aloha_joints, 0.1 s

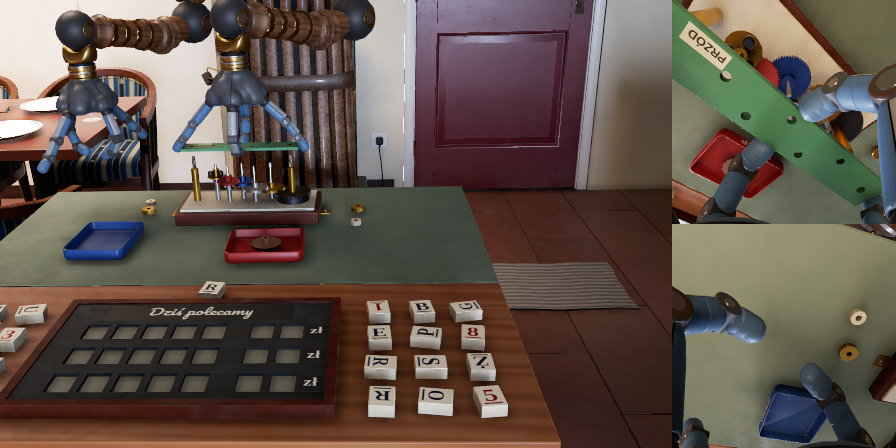R joints 9 -11 18 111 4 -100 -83, 400 -433 879, 0 1 -100, 55 83 0, 47, tips 0 -33 163, 146 0 157, 0 34 163, -142 0 161. L joints -34 10 -6 92 2 -103 35, 491 -91 906, -2 0 -100, -100 9 2, 35, tips 0 30 163, 139 0 164, 0 -25 162, -137 0 164. Torso joints 601. Base. Camera 2003 87 1337, -93 1 -37, 3 100 -3
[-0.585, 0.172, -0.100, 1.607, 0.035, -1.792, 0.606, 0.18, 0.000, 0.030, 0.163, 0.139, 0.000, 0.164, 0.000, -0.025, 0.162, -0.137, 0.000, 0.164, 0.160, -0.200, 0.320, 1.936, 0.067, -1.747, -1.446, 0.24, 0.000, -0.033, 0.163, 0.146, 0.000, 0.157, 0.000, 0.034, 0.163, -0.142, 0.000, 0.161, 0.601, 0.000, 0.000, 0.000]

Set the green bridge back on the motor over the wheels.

[-0.586, 0.167, -0.100, 1.595, 0.040, -1.769, 0.605, 0.10, 0.000, 0.015, 0.153, 0.131, 0.000, 0.170, 0.000, -0.001, 0.144, -0.130, 0.000, 0.169, 0.158, -0.202, 0.317, 1.937, 0.063, -1.746, -1.438, 0.24, 0.000, -0.034, 0.163, 0.146, 0.000, 0.158, 0.000, 0.034, 0.163, -0.145, 0.000, 0.158, 0.601, 0.000, 0.000, 0.000]
